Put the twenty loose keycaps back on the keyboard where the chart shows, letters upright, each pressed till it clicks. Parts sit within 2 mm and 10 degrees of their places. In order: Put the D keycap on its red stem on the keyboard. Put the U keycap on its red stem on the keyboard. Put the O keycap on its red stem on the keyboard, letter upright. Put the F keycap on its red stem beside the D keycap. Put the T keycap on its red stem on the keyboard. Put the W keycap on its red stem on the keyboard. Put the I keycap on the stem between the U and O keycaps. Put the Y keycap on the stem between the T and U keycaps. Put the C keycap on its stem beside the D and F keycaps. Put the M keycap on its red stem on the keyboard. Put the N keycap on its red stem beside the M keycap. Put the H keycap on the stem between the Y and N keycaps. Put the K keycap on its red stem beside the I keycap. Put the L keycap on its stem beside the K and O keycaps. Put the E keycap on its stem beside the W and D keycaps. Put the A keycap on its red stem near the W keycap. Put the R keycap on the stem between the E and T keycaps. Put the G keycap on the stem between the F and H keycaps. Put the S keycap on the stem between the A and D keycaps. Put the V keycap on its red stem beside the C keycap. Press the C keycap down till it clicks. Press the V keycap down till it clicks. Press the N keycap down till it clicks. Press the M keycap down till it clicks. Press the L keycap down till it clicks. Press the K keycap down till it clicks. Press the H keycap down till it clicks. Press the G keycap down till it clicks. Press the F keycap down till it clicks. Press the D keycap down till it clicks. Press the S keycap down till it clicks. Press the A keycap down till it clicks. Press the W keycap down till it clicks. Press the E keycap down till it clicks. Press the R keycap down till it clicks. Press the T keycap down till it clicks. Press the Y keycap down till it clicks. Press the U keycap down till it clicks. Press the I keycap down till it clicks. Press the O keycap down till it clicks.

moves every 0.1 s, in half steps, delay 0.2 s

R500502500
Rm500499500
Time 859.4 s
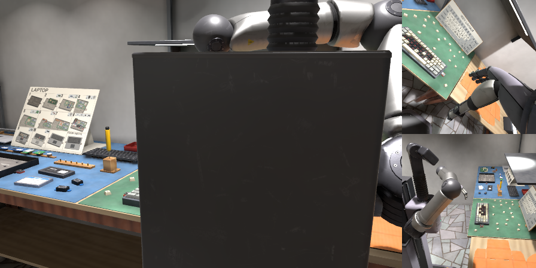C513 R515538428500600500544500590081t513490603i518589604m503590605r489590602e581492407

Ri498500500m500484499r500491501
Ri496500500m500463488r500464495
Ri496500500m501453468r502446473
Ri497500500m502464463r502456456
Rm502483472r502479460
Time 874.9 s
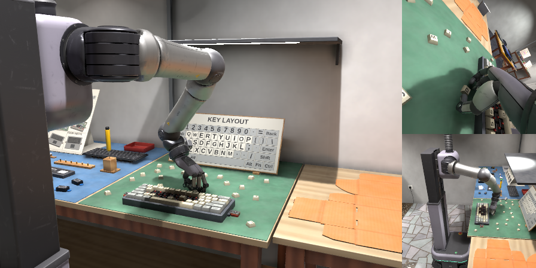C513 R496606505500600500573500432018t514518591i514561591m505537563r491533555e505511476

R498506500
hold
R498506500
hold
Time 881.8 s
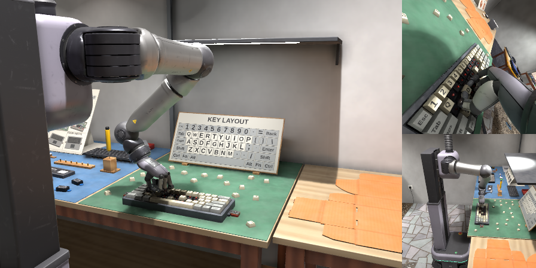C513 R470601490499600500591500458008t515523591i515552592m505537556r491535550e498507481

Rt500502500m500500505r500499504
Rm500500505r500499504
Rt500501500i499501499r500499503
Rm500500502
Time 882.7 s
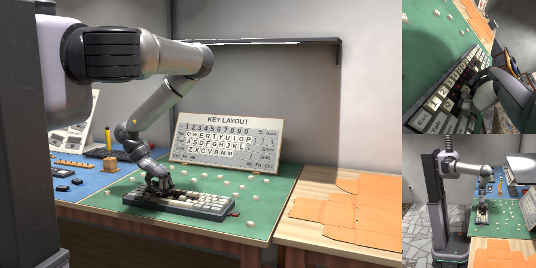C513 R470601490499600500591500458010t514523591i514556591m505536562r491534555e498507481

R494478534500490500500r500500501
R492486561500480500500
R489492587500472500500
R487496611500464500500
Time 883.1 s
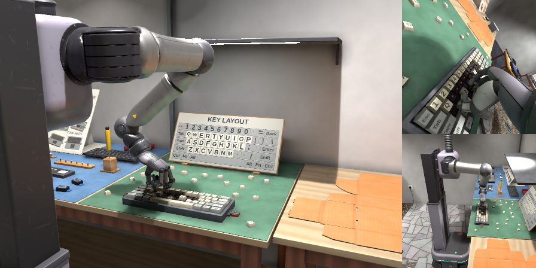C513 R470597493499600500592500461012t514522591i514557591m505536562r491534555e498504481

R485498625500458500500
R484502633502456500500
R484506635502456500500
R485512629502458500500
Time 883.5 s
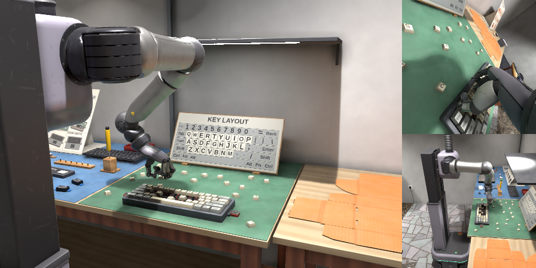C513 R469596511499600499598500480013t514521591i514557591m505536562r491534556e492503485

R486514617502460500500
R489518591502468500500
R491518567502476500500
R493518539
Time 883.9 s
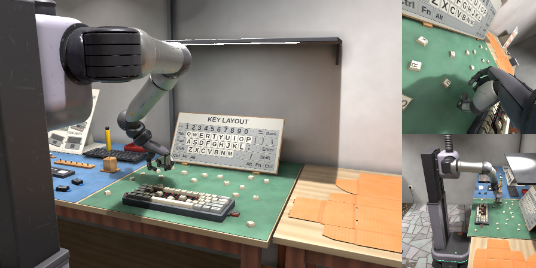C513 R466598534499600499600501506013t514521591i514557591m505536562r491534556e482507489

R497514520
R499510506
hold
hold
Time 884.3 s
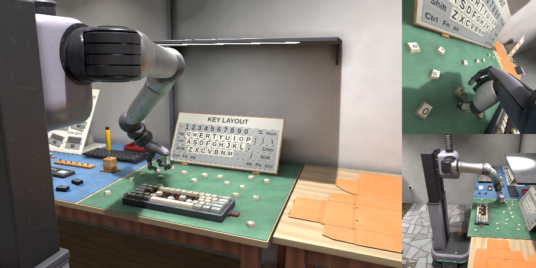C513 R466600539499600499599501512013t514521591i514557591m505536562r491534556e479510490

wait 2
R500512498500502498500
R503522496500504498500
R501530496
R500530498
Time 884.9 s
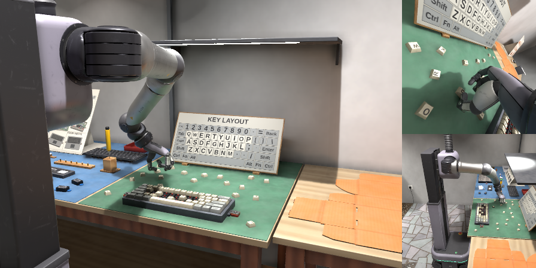C513 R466601539500600500599500511013t514521591i514557591m505536562r491534556e478511490

R500526498
R500522498t500504500i500496500
Rt500505500i500495500
hold
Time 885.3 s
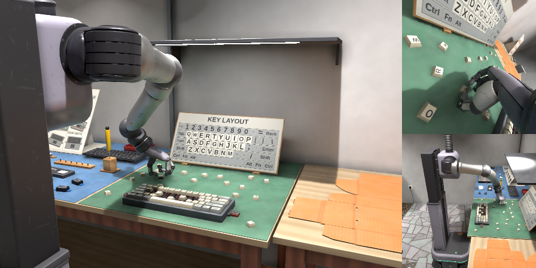C513 R466606539500600500599500510012t514522591i514557591m505536562r491534556e477515490

R498502500i500495500
Rt500502500i501495500
Rt500497500i500499500
Rt500500498i500498498m500500499r500500498
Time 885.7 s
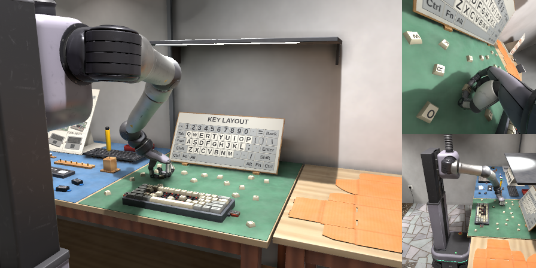C513 R466607539500600500599500510006t514526591i515552592m505536562r491534556e476515490

Rt500501498i500498498m500500497
Rt501503499i501497499r500500497
Rm500500497
Rm500500497r500500498
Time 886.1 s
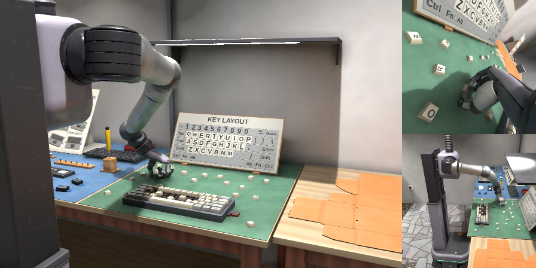C513 R466607539500600500599500510006t514525590i515551591m505536561r491534554e476515490

Rt500503499i500496499r500500498
Rm500500498r500500498
Rr500501498
hold
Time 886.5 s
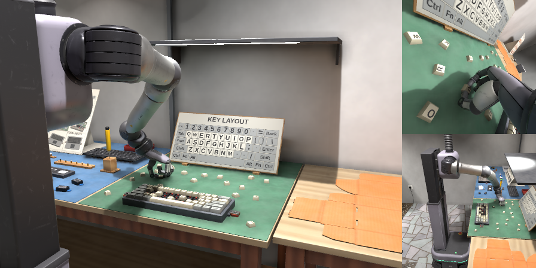C513 R466607539500600500599500510006t515525591i515550592m506537557r491534552e476515490

R498500500
R498494500
R501482494500492500500
R507464485500480500500
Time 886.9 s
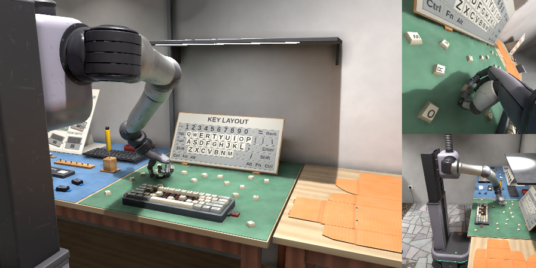C513 R466606539500600500599500510006t515525591i515550592m506537556r491535550e476515490

R513456470500456500500e559432489
R522458455502432500500e576422480
R526468440500408500500
R531476426500392502500
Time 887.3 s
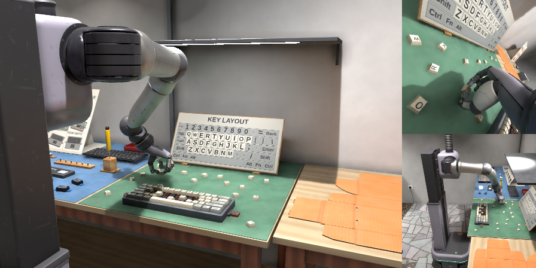C513 R467601536500600500597500525006t515525591i515550592m506537556r491535550e481509489

R532482416498382502500
R533488412498376502500
R531494410498374502500e596450421
R531498412500374502500
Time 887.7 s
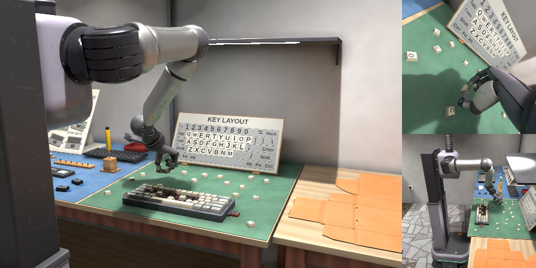C513 R474596523500600500558500582006t515525591i515550592m506537556r491535550e498493481

R531500412500374502500
R533500412500374500500
R533502412500372500500t500504499i501496498
R535502415500372500500
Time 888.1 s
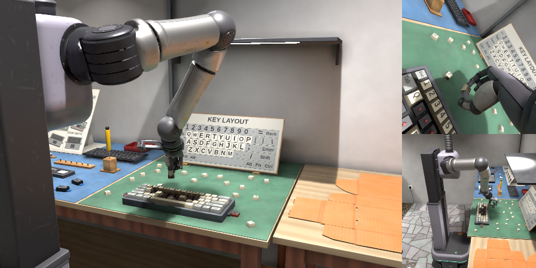C513 R478596510499600500498500600006t515525591i515550592m506537556r491535550e511489469

R536504417500378500500
R539504423500386498500e557562364
R537506435500404498500e535554398
R530508452500424500500
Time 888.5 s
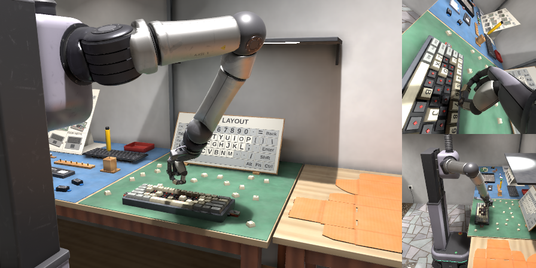C513 R483596496499600500432499574005t514525591i515549592m506537556r491535550e525492448

R519510469500450500500
R509512483500472500500
R503510494
hold
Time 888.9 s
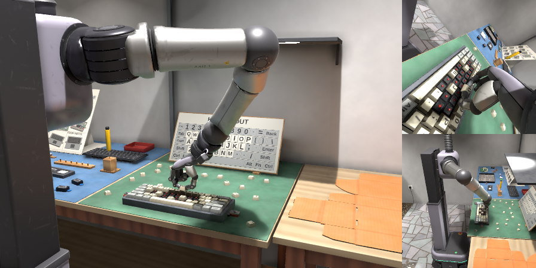C513 R488597488500600500408500538005t514525591i516549592m506537556r491535550e529500434

R498504502
hold
hold
hold
hold
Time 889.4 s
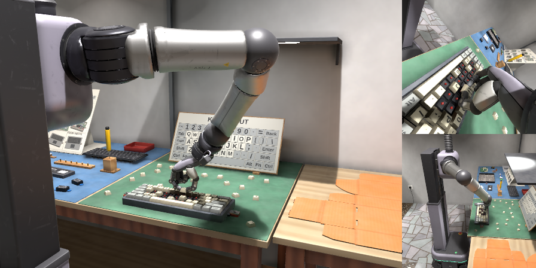C513 R488598488500600500407500537005t514525591i516549592m506537556r491535550e529501435

R500506500500508500500
R500510500500516500500
R498516500
R498518500
R498516500
R498512502
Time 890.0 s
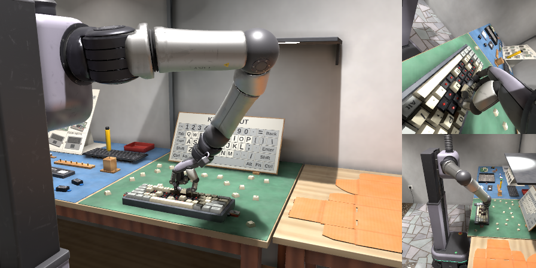C513 R488599488500600500410500543005t514525591i516549592m506537556r491535550e529502434

hold
Ri500498499
Rt500501500i500499500
R500502500t500499500i500501500
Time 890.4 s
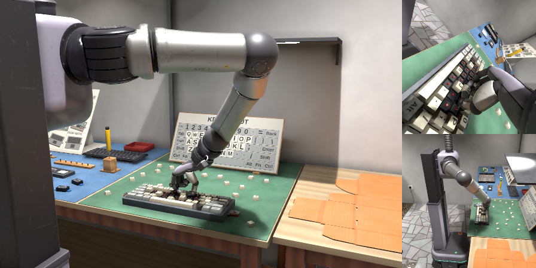C513 R488601488500600500410500543005t514525591i515549592m506537556r491535550e529503435

Rt500497500i500502500
Rt500496500i500504500
hold
Rt500500499i499504500m500500502r500500502
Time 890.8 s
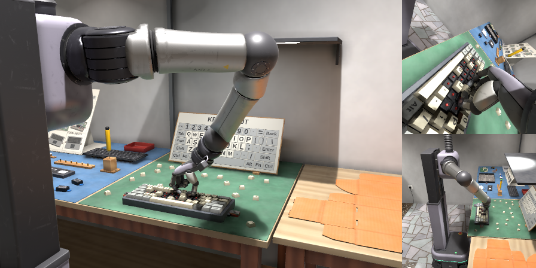C513 R488601488500600500410500543008t514523591i515551592m506537556r491535550e529503435

Rm500500504r500499504
Rm500500505r500499504
Rt500501500r500500503
Rm500500502r500500502
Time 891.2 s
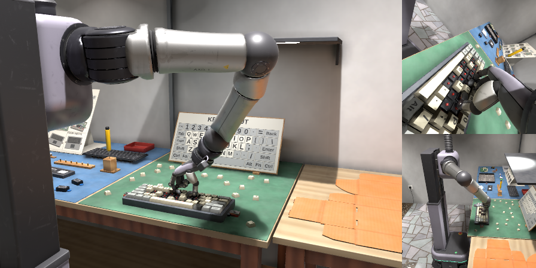C513 R488601488500600500410500543011t514522590i515555592m506536558r491534552e529503435

Rm500500501
Rm500500501
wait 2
R498490500
R495480503500502500500t500499500i500502500
R487476516500508500500
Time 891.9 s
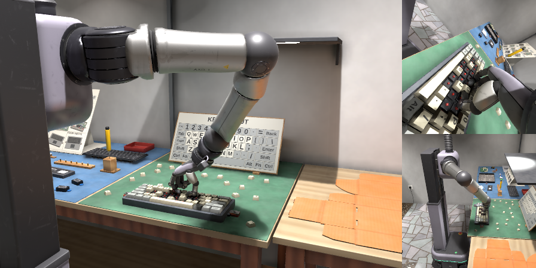C513 R488601488500600500410500543010t514523590i514556592m506536562r491534555e529502435

R476480533500514500500
R458486560500526500500
R441490585500536500500
R425496607500546500500
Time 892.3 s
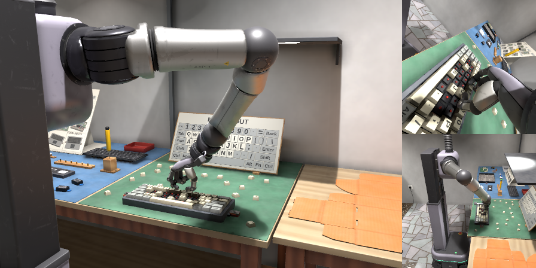C513 R486597491500600500412500548012t514522590i514557592m506536562r491534555e528499438

R417498620500552500500
R412500627500556498500
R409502631500558498500
R407508631500558498500
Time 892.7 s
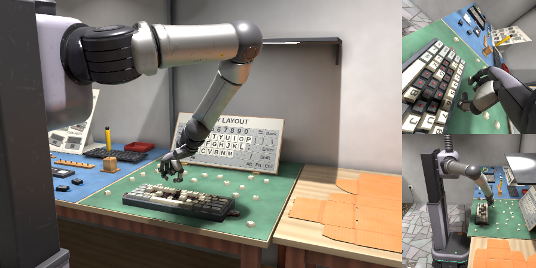C513 R475596508499600499427500569012t514522590i514558592m505536562r491534555e518493461

R407512631502558500500
R413516623502556498500
R420518612502550498500
R434516590502540498500
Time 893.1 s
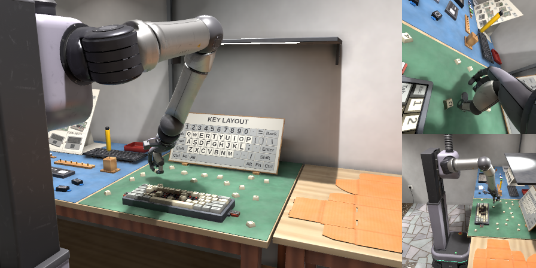C513 R462597527500600499450501587012t514522590i514558592m506536562r491534555e500490479

R450512567502530500500
R469510539502518500500
R485510518
hold
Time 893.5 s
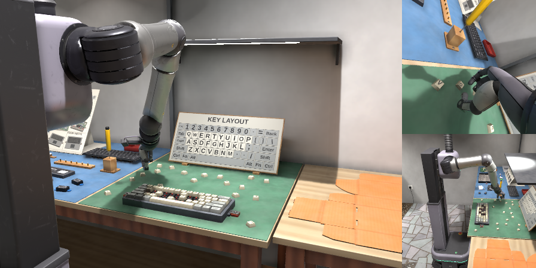C513 R450599544500600499473501596012t514522590i514558592m505536562r491534555e478492490

hold
hold
hold
hold
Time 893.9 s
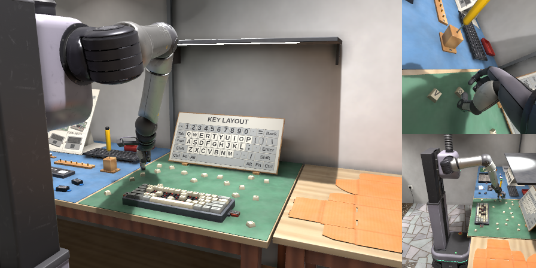C513 R449600546500600500477500597012t514522590i514558592m505536562r491534555e474494491

R500512500
R498522500
R498530500500498500500
R498530500
R500526500
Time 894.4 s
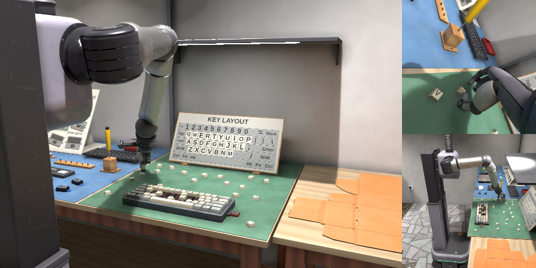C513 R449602546500600500477500597012t514522590i514558592m505536562r491534555e474495491

R500520500t500504500i500495500
Rt500505500
R498508500i501494500
R498504498i501494500
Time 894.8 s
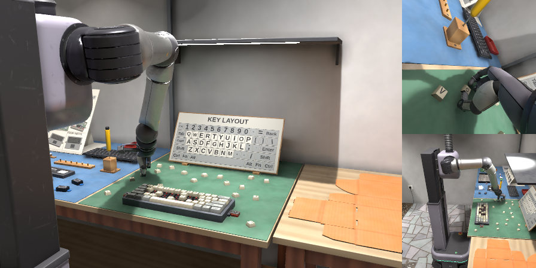C513 R449607546500600500476500597008t514525590i514554592m506536562r491534555e475500491

Rt501500500i501494500
Rt500499499i500498498
Rt500501498i500498497m500500498r500500498
Ri500499498m500500497
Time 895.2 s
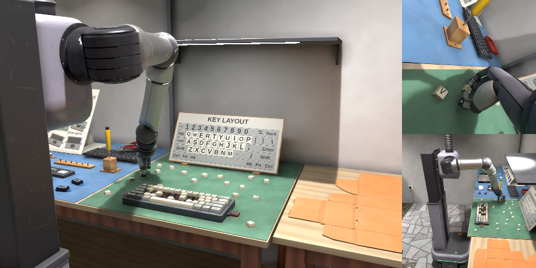C513 R448607546500600500476500597006t514525591i515551593m506536562r491534555e475500491

Rt501504499i501496499r500500497
Rm500500497
Rm500500497r500500498
Rr500500498
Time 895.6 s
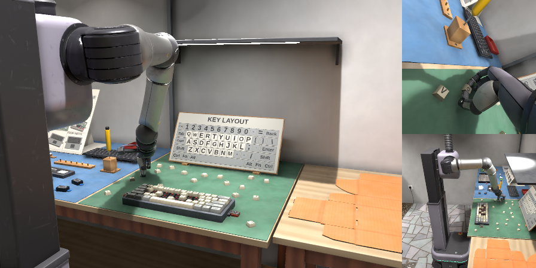C513 R449607546500600500476500597006t515525590i515551592m506536559r491534552e475500491

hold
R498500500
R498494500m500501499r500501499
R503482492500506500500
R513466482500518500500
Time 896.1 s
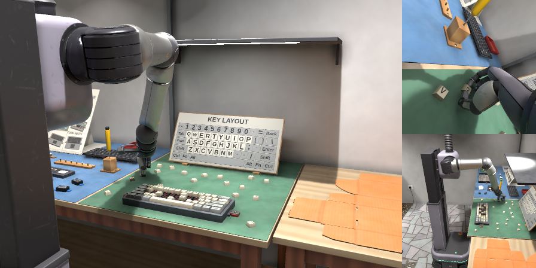C513 R448607546500600500476500597006t515525590i515551592m506536557r491534550e475500491

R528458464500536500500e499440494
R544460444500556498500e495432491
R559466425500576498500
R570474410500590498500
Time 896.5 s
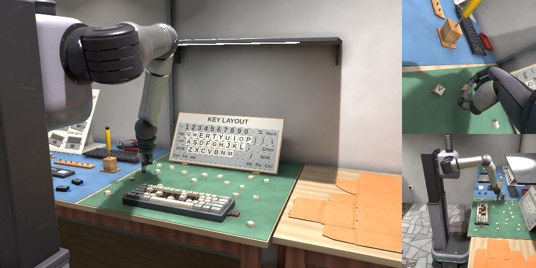C513 R452600541499600500493500600006t515525591i515551592m506537556r491535550e475491490

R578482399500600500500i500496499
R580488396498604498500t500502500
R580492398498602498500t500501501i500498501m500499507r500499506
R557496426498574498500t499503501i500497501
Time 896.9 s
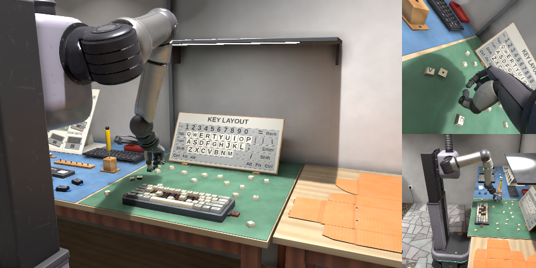C513 R463597528499600501538500593001t515528589i516546591m506537556r491535550e475485489

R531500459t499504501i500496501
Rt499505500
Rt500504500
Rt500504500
